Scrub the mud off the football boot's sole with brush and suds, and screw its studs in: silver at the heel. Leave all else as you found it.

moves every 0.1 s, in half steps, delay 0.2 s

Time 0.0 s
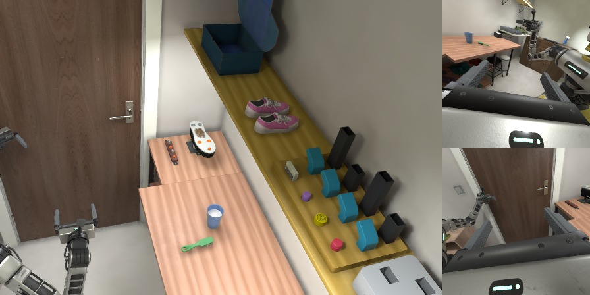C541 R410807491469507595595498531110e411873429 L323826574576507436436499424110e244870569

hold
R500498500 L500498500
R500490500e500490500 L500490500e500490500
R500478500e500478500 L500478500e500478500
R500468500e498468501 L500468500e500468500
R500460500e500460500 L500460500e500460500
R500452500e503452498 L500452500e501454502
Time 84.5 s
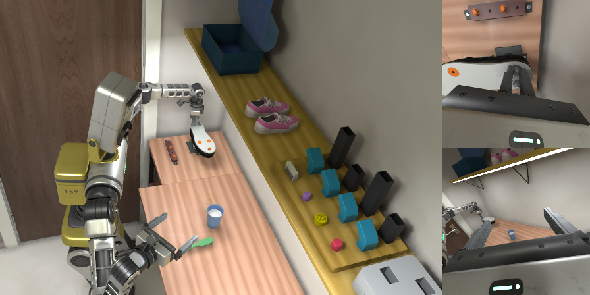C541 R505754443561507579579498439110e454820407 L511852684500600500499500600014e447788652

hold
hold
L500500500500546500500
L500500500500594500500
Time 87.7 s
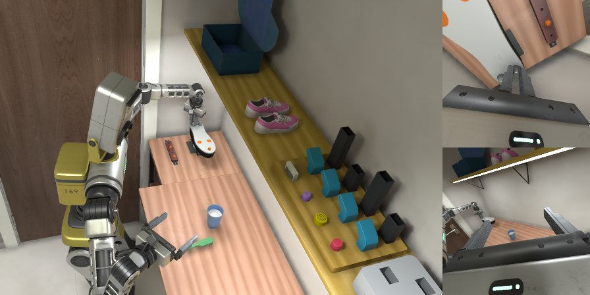C541 R505754443561507579579498439110e454820407 L511852684500600500411500546014e447789652

hold
L500500500500492500500
L500500500500454500500
L500500500500412500500e504492502
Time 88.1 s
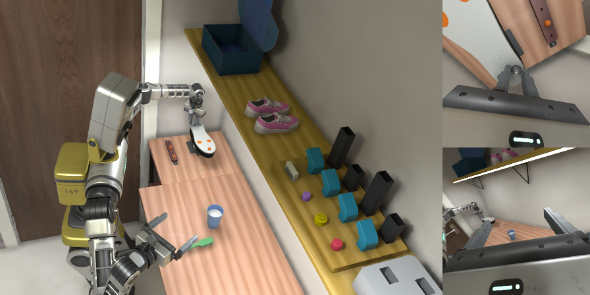C541 R505754443561507579579498439110e454820407 L511852684500600500410500544024e447789652

L500500500500392500500
L500498500500388500500
L500500500500388500500
L500502500500390500500
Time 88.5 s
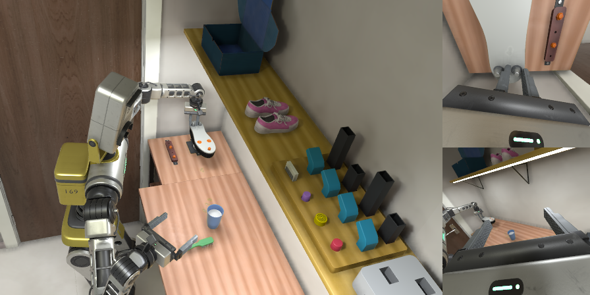C541 R505754443561507579579498439110e454820407 L511852684500600500404500472024e447788652

L500500500500390500500
L500500500500388500500
L500500500500388500500
L500500500500390500500
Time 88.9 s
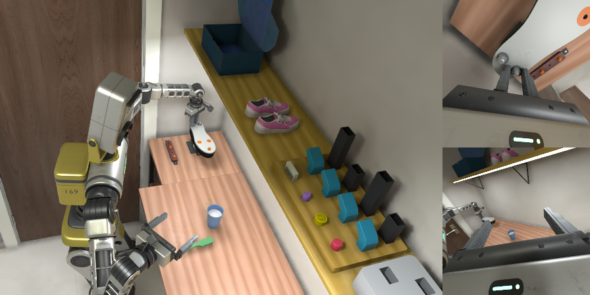C541 R505754443561507579579498439110e454820407 L511852684500600500457500410024e447788652

L500500500500390500500
L500500500500388500500
L500500500500388500500
L500500500500390500500
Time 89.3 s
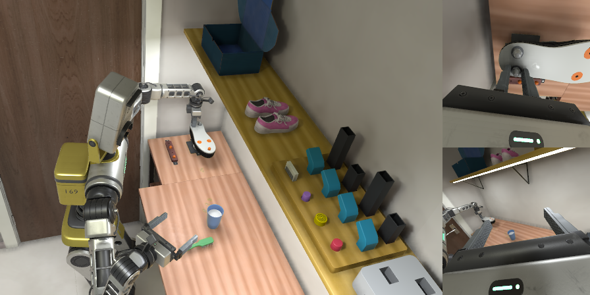C541 R505754443561507579579498439110e454820407 L511852684500600500538500407024e447788652

L500500500500390500500
L500500500500388500500
L500500500500388500500e500494500
L498500501500390500500
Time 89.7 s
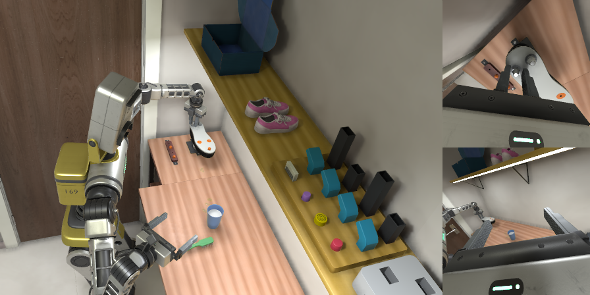C541 R505754443561507579579498439110e454820407 L511852684500600500594500466024e447789652

L500500500500390500500
L500500500500396500500
L500500500500428500500
L500500500500462500500
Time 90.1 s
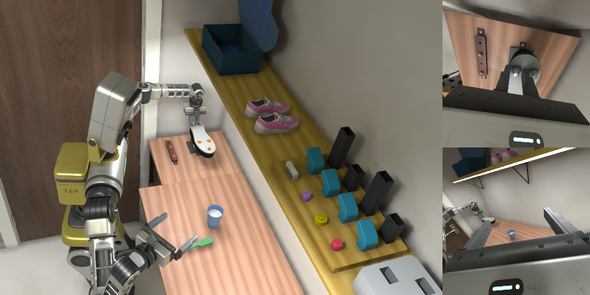C541 R505754443561507579579498439110e454820408 L511852684500600500589500545024e447788652

hold
hold
L500500500498500501500
L500500500498500501476
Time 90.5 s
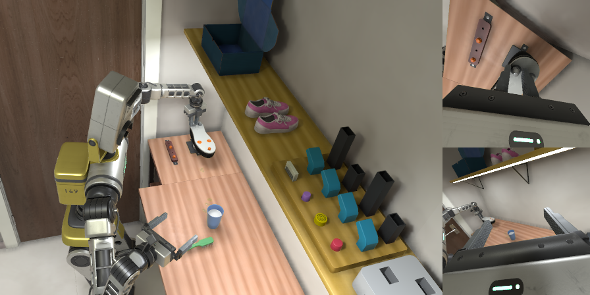C541 R505754443561507579579498439110e454820408 L511852684500600500580499560024e447788652

L500500500500500500500
hold
hold
hold
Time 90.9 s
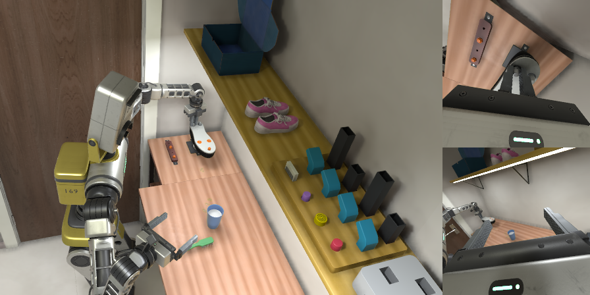C541 R505754443561507579579498439110e454820408 L511852684500600500580500560015e447788652

hold
L500500500502546499500
L500500500502594499500
L500500500500610500500
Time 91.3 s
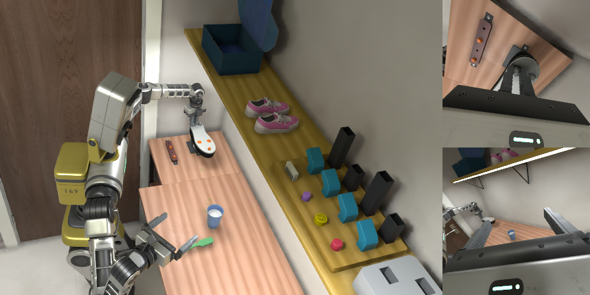C541 R505754443561507579579498439110e454820408 L511852684500600500588500548015e447788652

L501500502500610500500
L501500502502610499500
L501500502500612500500
L501500502500612500500
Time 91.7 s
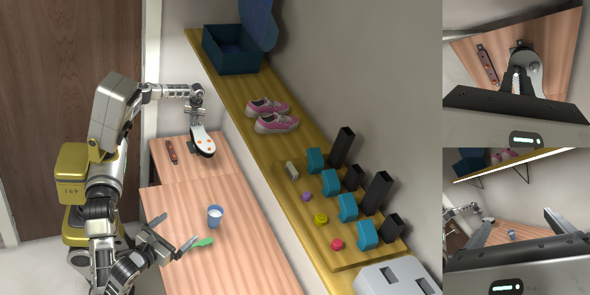C541 R505754442561507579579498439110e454820408 L511852684500600500595500468015e447788652

L501500502500610500500
L501500502500610500500
L501500502499612498500
L501500502499612498500e501492502
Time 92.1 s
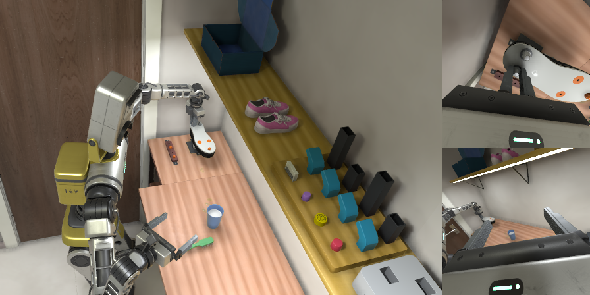C541 R505754443561507579579498439110e454820408 L511852684499600500540500408015e447789652

L503500500500610500500
L503500500500610500500
L502500499499612498500
L502500499499612498500
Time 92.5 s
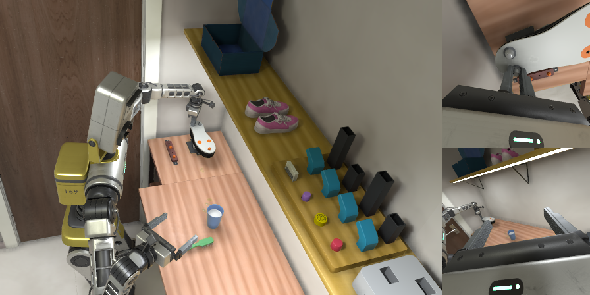C541 R505754443561507579579498439110e454820407 L511852684499600500458500409015e447788652

L502500499499612498500
L502500499500612500500
L502500499498610501500
L502500499498610501500
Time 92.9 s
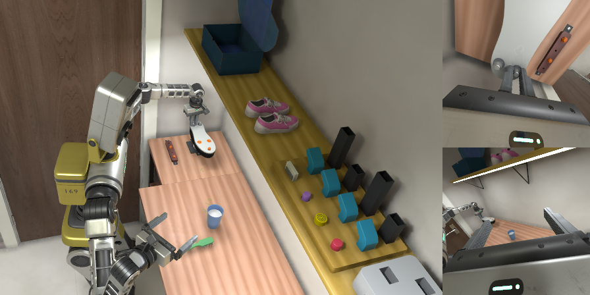C541 R505754443561507579579498439110e454820407 L511852684500600501404500471015e447788652

L502500499498606501500
L500500500498584501500
L500500500498558501510
L500500500500530500500
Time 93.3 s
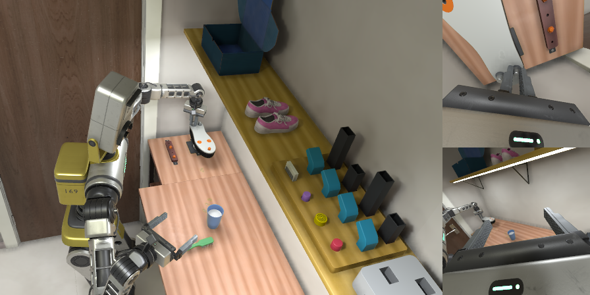C541 R505754443561507579579498439110e454820407 L511852684500600500410500543015e447788652

hold
hold
L500500500498492501500
L500500500498454501500
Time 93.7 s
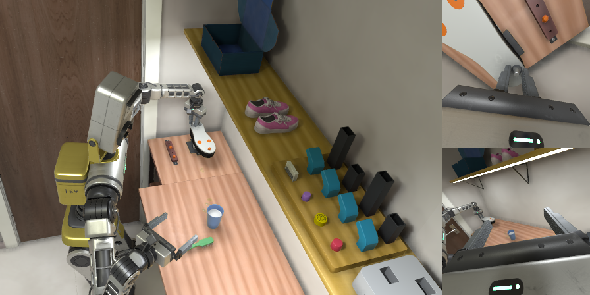C541 R505754443561507579579498439110e454820407 L511852684500600500417500555025e447788652

L500500500500412500500
L500500500500392500500
L500500500500388500500
L500500500500388500500
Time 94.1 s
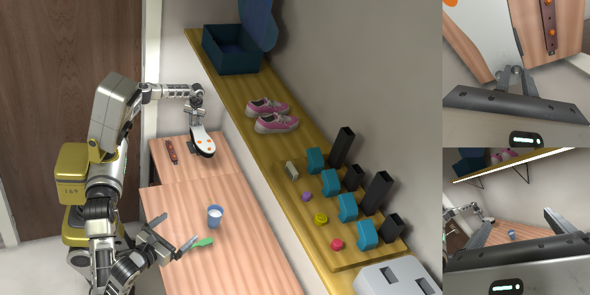C541 R505754443561507579579498439110e454820407 L511852684500600500400500503025e447789652

L500500500500390500500e501490502
L500500500500390500500
L500500500500388500500
L500502500500388500500
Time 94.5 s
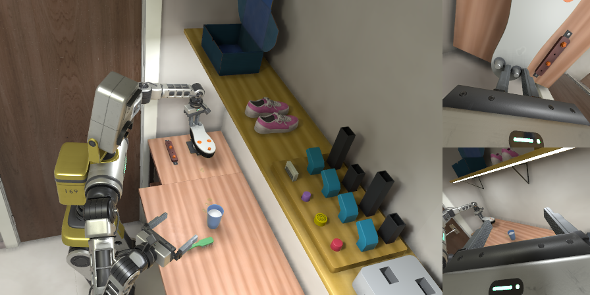C541 R505754443561507579579498439110e454820407 L511852684500600500430500428025e447787652

L498500501501390502500
L500498500500390500500
L500500500500388500500
L500500500500388500500
